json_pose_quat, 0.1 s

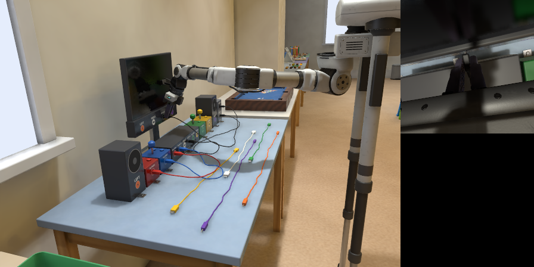R 963 39 160, 43 0 -90, 0 -100 0, 11. Base. Camera 301 1341 500, 34 -89 -29, -94 -34 -6
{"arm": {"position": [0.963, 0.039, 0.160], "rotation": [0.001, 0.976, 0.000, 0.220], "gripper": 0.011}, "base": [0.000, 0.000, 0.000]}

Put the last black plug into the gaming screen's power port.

{"arm": {"position": [0.977, 0.040, 0.161], "rotation": [0.002, 0.972, 0.001, 0.235], "gripper": 0.000}}
